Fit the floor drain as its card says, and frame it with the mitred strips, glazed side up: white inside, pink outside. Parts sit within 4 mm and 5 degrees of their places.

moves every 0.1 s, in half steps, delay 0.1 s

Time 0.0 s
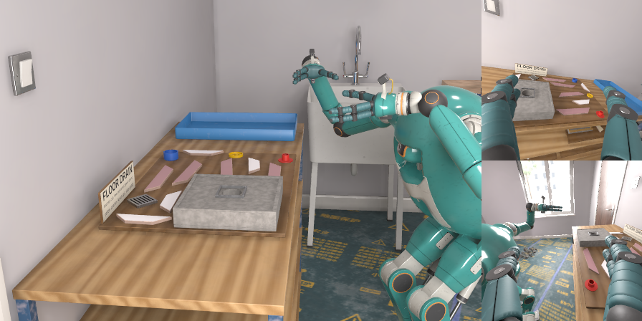C518 R565584743495508400400502505126t500425646i512574647m488574647e604645803 L566579611409507540538480590126t500575645i512426647m488426647e649625540

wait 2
R496500498
R491502491502498498500
R485504487504498498500e484492497
R479506482506498496500e478490494
R476506476508498497500e474486494
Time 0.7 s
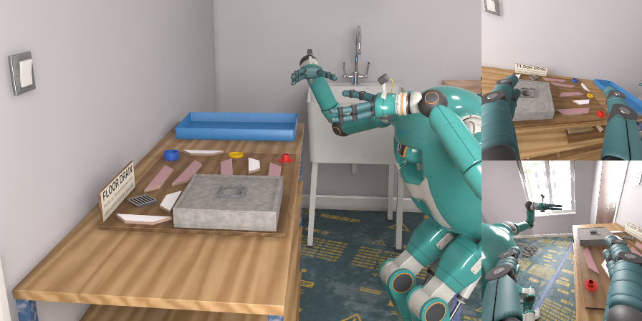C518 R562585741496510401400502504126t500425646i512574647m488574647e602645802 L566579611409507540538480590126t500575645i512426647m488426647e649625540

R470508470510498495500e470482492
R466510468512498495500e469478492
R463512463516498495500e465472491
R459516461518498495500e463470489
R457516459521500493500e463466489
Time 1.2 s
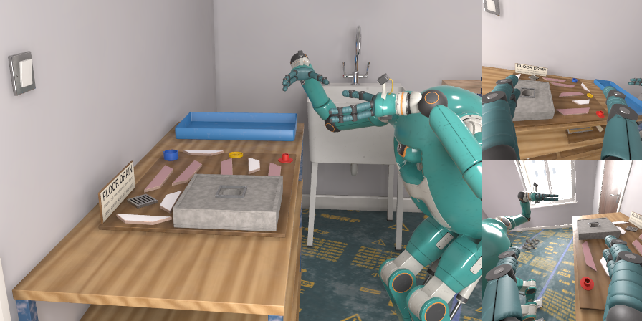C518 R553588732499522402400507502126t500425646i512574647m488574647e594639800 L566579611409507540538480590126t500575645i512426647m488426647e649625540

R455518457523502494500e461462487
R451522458527504494500e463458487
R451524462528506496500e465452487
R450526466528508496500e471452490
R448526472530510496500e473448490
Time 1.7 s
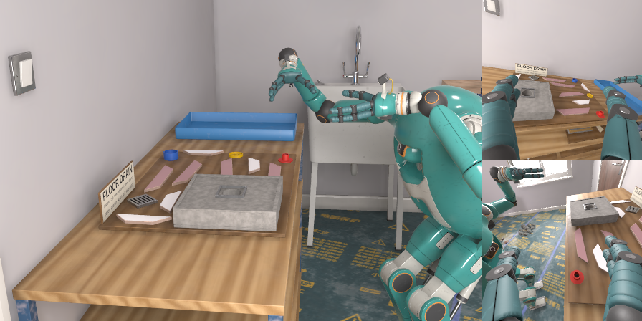C518 R541594721498544410401511507126t500425646i512574647m488574647e584628797 L566579611408507540538480590126t500575645i512426647m488426647e649625540

R445526482534514498500e477446490
R444526492534516498500e482442493
R446526504534518498500e486444493
R445526518536522501500e492444495
R444522530536524501500e498444498
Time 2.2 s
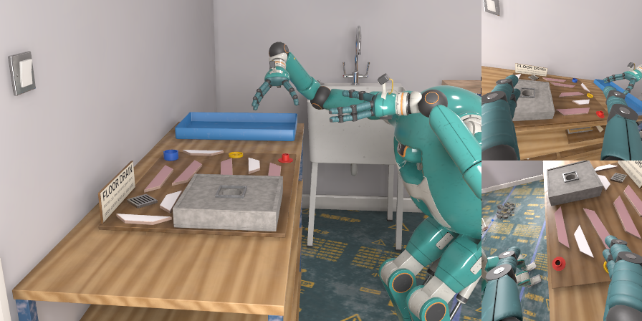C518 R525602720488570429403508524126t500425646i512574647m488574647e577613794 L566579611408507540538480590126t500575645i512426647m488426647e649625540

R447518542534526500500e502446500
R450514555534528502500e506448500 Le500498500
R453510567532530502500e508450501
R458506577530532502500e514456505
R464504586528532502500e518460507
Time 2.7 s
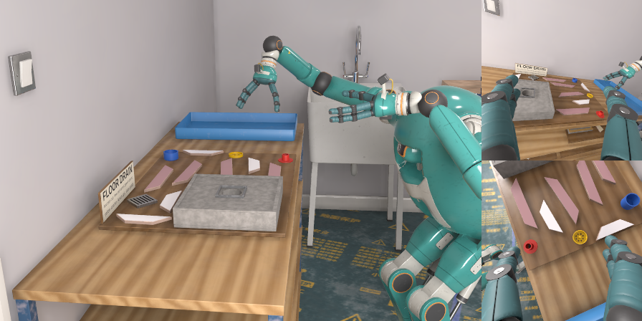C518 R511607735473587459413496549126t500425646i512574647m488574647e578599793 L566579611409507540538480590126t500575645i512426647m488426647e649625540

R470502590526532502500e520458507
R475500592526532500500e522466508
R483496593524530502500e520470507
R489496593520528501500e521476510
R496498590518528499500e521482510
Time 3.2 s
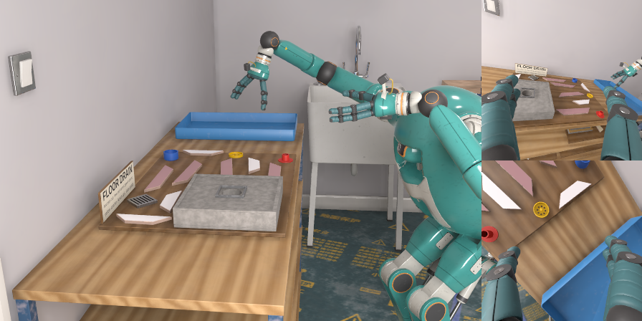C518 R504607761464593489431481569126t500425646i512574647m488574647e583589795 L566579611409507540538480590126t500575645i512426647m488426647e649625540

R500496582516526499500e516484507
R503498574514522499500e516486507
R505500567512520499500e516488507
R508500559510518499500
R507498549508514499500
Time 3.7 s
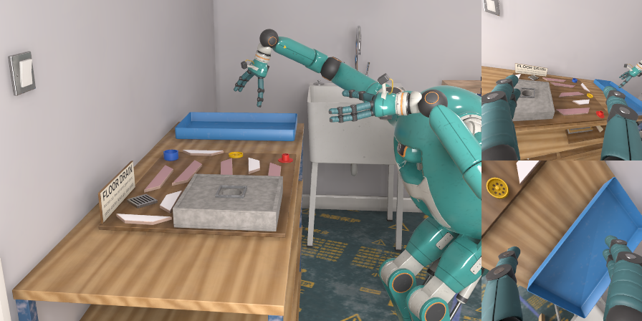C518 R504606782465593509447472580126t500425646i512574647m488574647e588585798 L566579611409507540538480590126t500575645i512426647m488426647e649625540

R505500538506510498500
R504500526504508500500
R503500514
R502500506500502500500
hold
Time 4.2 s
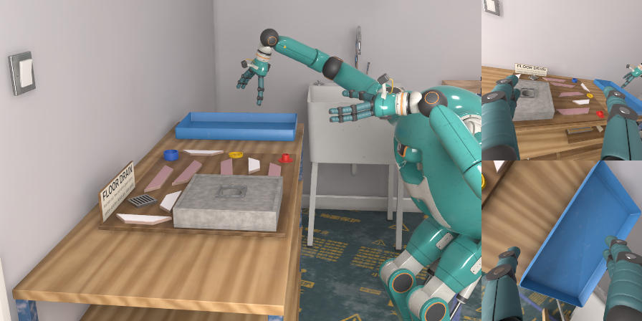C518 R506606790466593515453470583126t500425646i512574647m488574647e590584799 L566579611409507540538480590126t500575645i512426647m488426647e649625540

hold
R500514498t500503500i500497500m500497500 L505506484499498488500
R500530498t500512500i500489500m500489500 L512514467498496472500
R500540500502500500500i500488500m500488500 L524524446497492454500
R500542500t500510499i500489499m500489499 L533532430496490440500
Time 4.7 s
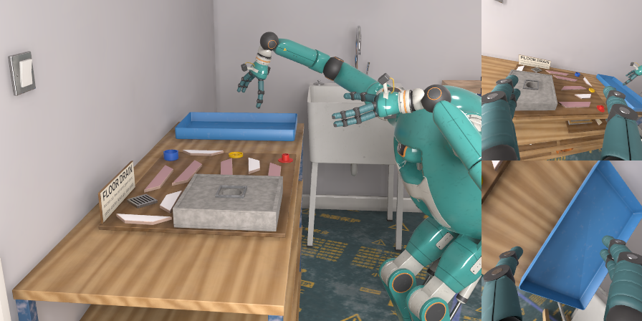C518 R506611790466593515453470583117t500432646i512567647m488567647e591585799 L568582606410520538533476591126t500575645i512426647m488426647e651622539

R500528500t500507499i500490499m500490499 L540536421495486431500
Rt500506500i500489500m500489500 L544536421491482431500
Rt500506500i500488500m500488500 L543532431485478431500
Rt500506500i500487500m500487500 L540530439481478432500
Rt500507500i500488500m500488500 L544528441477476434500
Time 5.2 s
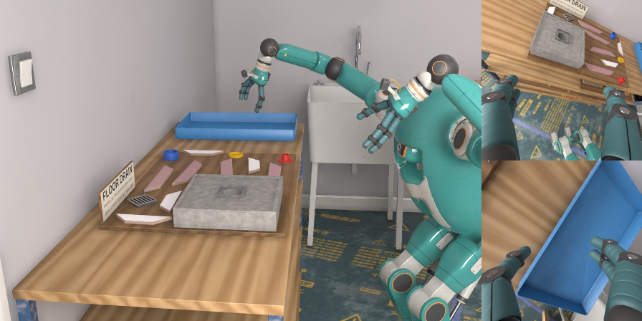C518 R506615790466593516453469583089t500444646i512550647m488550647e592585801 L579592586435573521500473596126t500575645i512426647m488426647e661602538

Rt500508500i500488500m500488500 L551532437476472436500
Rt500509500i500488500m500488500 L563538432482470445500
Rt500509500i500488500m500488500 L571542433487470455500
Rt500509500i500495500m500495500 L552532452492478471500
Rt500509500i500495500m500495500 L526516478495488486500
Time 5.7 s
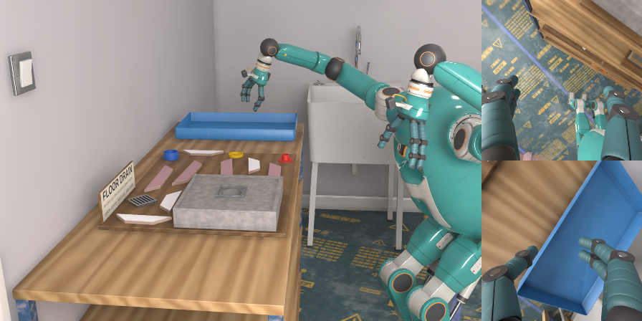C518 R506615790466593515453469583060t500455646i512532647m488532647e592585801 L596602569477597496468496595126t500575645i512426647m488426647e665586542

Rt500512500 L513508491496494494500
Rt500502500 L511506493496496496500
Rt500509498i500491498m500491498 L511508491496496496500
Rt500505500i500499500m500499500 L513508491498494494500e508500501
Rt500510498i500494499m500494499 L513508493498494494500e514492503
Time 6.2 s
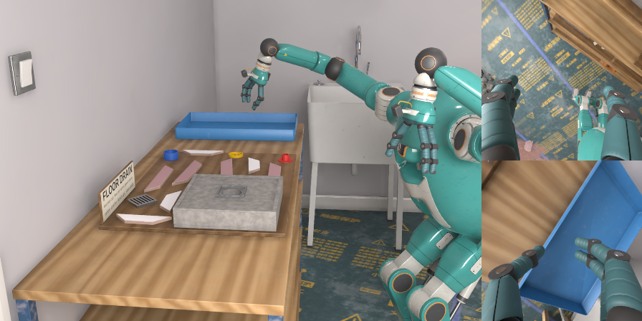C518 R506615790466593515453469583042t500467645i512526646m488526646e592585801 L600605565483598492462501593126t500575645i512426647m488426647e664589541

Rt500501501i500504501m500504501 L513506493496496494500e514490503
L513506491496496496500e514494503
Rt500498501 L511506491498496496500e514494503
L508504495500496496500e510494503
hold
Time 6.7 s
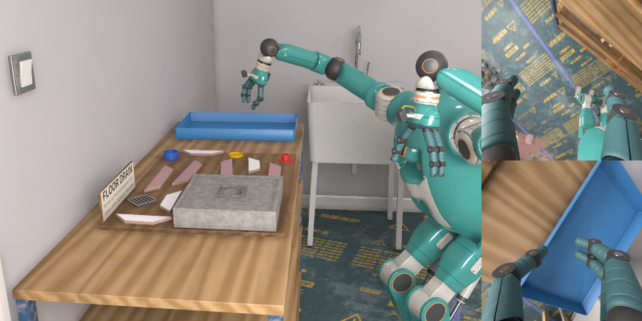C518 R506615790466593515453469583041t500470645i512529647m488529647e592585801 L604606563488599490458505591126t500575645i512426647m488426647e668587542

L500502500
hold
hold
B504500502
B513501507
B526503513
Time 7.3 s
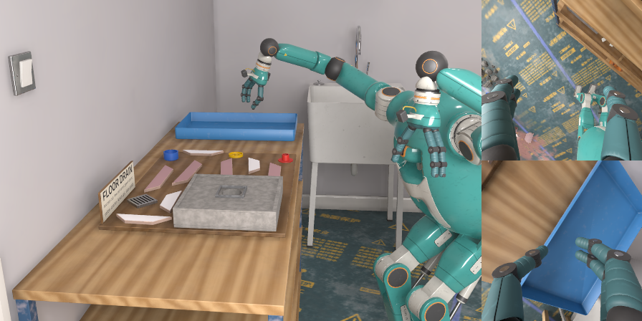C518 R505615790466593515453469583042t500470645i512529647m488529647e592585800 L604606563489599490458505590126t500575645i512426647m488426647e668587542

B539505519
B549507524
B556508528
B561508530
B563508531
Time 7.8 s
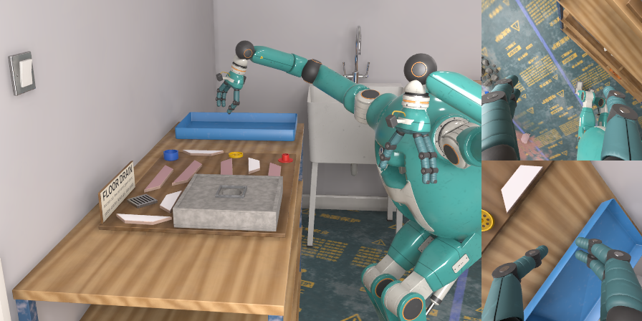C518 R477615769465593513447469579042t500470645i512529647m488529647e563585786 L593606550490599489451505587126t500575645i512426647m488426647e659587534

B561508531
B556507529
B549506525
B540505520
B529504514
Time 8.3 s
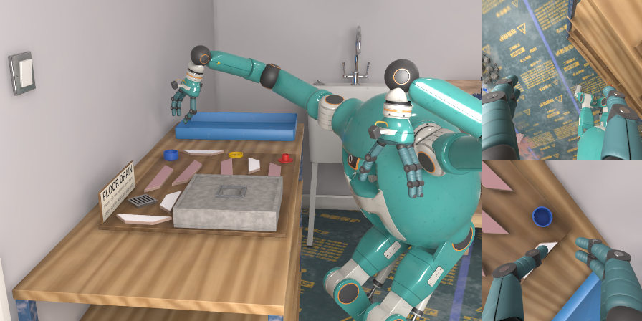C518 R439615735464593509438469572042t500470645i512529647m488529647e523585761 L578607530491599488442505581126t500575645i512426647m488426647e646587521

B516502508
hold
hold
hold
hold
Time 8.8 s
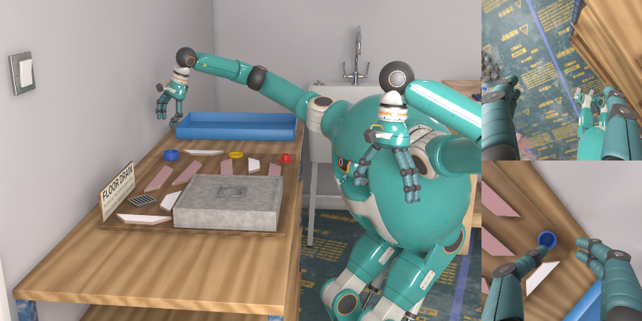C518 R431615726464593508436469571042t500470645i512529647m488529647e513585754 L575606525491599488439505579126t500575645i512426647m488426647e643587518

hold
hold
hold
R502522500497500488500
R502546500494500473500
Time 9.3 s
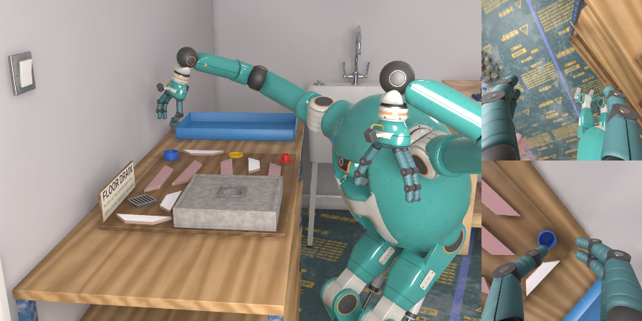C518 R431615726464593508436469571042t500470645i512529647m488529647e513585754 L575606525491599488439505579126t500575645i512426647m488426647e643587518

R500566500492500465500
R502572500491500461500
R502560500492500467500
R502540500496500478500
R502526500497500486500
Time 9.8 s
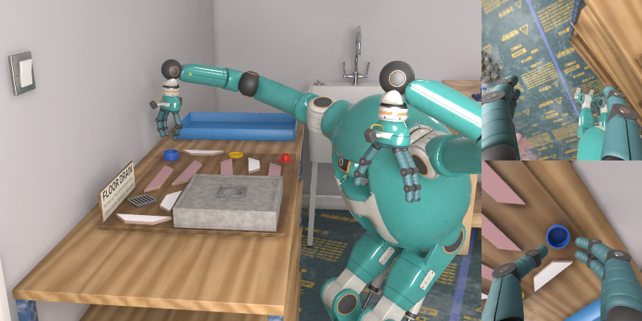C518 R432631726492600501431494572042t500470645i512529647m488529647e505590747 L575606525491599488439505579126t500575645i512426647m488426647e643587518

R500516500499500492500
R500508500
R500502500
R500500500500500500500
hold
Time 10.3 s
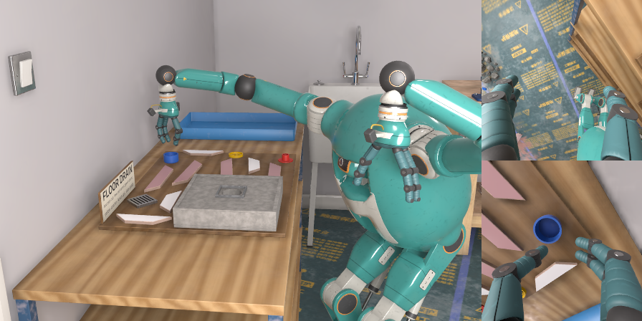C518 R432635726500600500431500572042t500470645i512529647m488529647e502592745 L575606525491599488439505579126t500575645i512426647m488426647e643587518

R500498498500498500500
R501498490500490500500
R500498478500480500500
R500498472500476500500
R500498472500476500500
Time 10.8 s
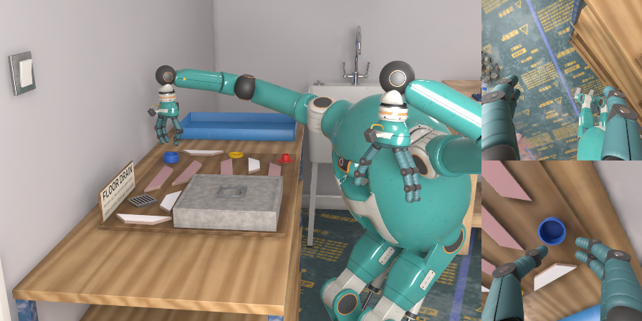C518 R432635723500600500424500565042t500470645i512529647m488529647e502592744 L575606525491599488439505579126t500575645i512426647m488426647e643587518

R500498478500478500500
R499500486500484500500
R501500490498490500500
R501500492498494500500
hold
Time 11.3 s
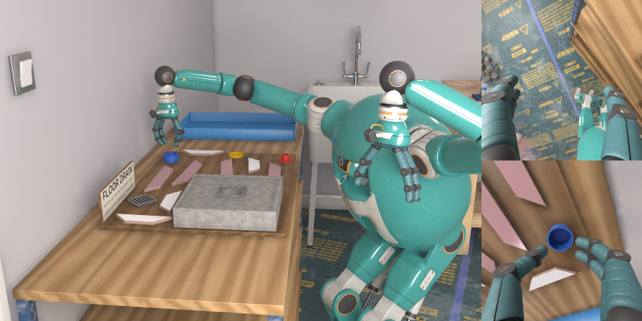C518 R432634718500600500415500553042t500470645i512529647m488529647e500592742 L575606525491599488439505579126t500575645i512426647m488426647e643587518

hold
hold
R500516500
R500532500
R500536502
R500528502
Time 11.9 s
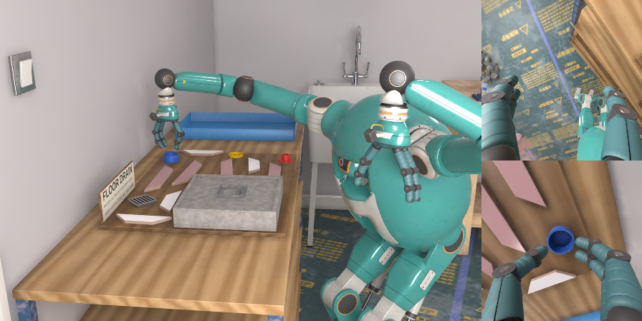C518 R432638717500600500415500552042t500470645i512529647m488529647e501593743 L575606525491599488439505579126t500575645i512426647m488426647e643587518

R500518500
R500512500
R500506500
hold
hold
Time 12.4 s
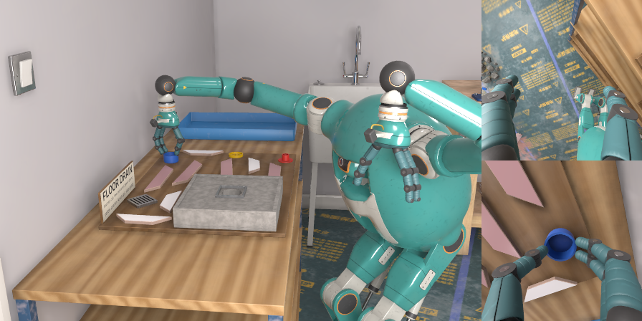C518 R432642718500600499415500552042t500470645i512529647m488529647e501594744 L575606525491599488439505579126t500575645i512426647m488426647e643587518

Rt500508500i500492500m500492500
R500502500502500500500t500502500i500498500m500498500
Rt500506499i500495499m500495499
Rt500506499i500495499m500495499
Rt500507499i500494499m500494499
Rt500508498i500494499m500494499
Ri500493498m500493498
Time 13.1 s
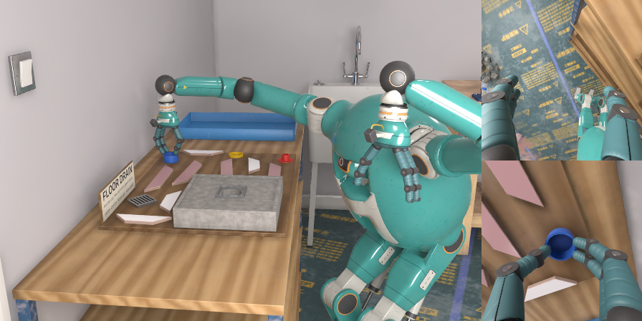C518 R432642718500600500415500552033t500475645i512525647m488525646e501594744 L575606525491599488439505579126t500575645i512426647m488426647e643587518

Rt500509497
Rt500510497i500492498m500492498
R500492500
R502470498500498500500t500512497i500490498m500491498
R512450479501492510500t500513496i500490497m500490497
R528442450502484524500
R542446423504478532500
